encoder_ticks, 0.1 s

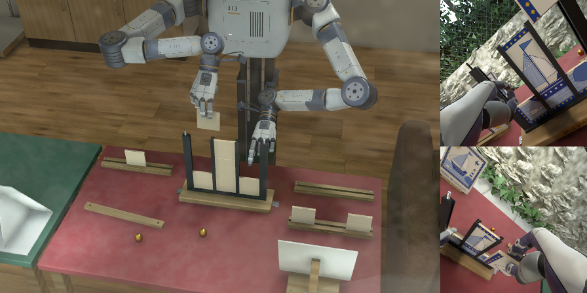R joints 81 32 -84 132 48 -104 92, 438 -69 312, 0 -7 -100, 100 -1 0, 3, tips 14 37 124, 24 54 126, 6 55 126, -10 43 56, -22 42 51. L joints 57 34 -117 124 -23 -96 112, 435 92 132, 50 0 -87, -87 0 -50, 0, tips 33 -78 95, 29 -109 121, 5 -40 64, -10 -38 59, -22 -37 55. Torso joints 823. Base. Camera 1880 337 1419, -74 -19 -64, -22 97 -4
2967,2410,1088,3549,2590,868,3094,3,14,37,124,24,54,126,6,55,126,-10,43,56,-22,42,51,2702,2436,716,3454,1781,952,3320,0,33,-78,95,29,-109,121,5,-40,64,-10,-38,59,-22,-37,55,823,0,0,2048

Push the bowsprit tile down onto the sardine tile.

3071,2294,1053,3446,2676,881,3126,0,15,46,121,23,50,124,6,50,124,-10,43,56,-21,41,51,2713,2439,724,3444,1795,973,3318,0,33,-78,95,29,-109,121,5,-40,64,-10,-37,60,-22,-37,55,819,0,0,2048
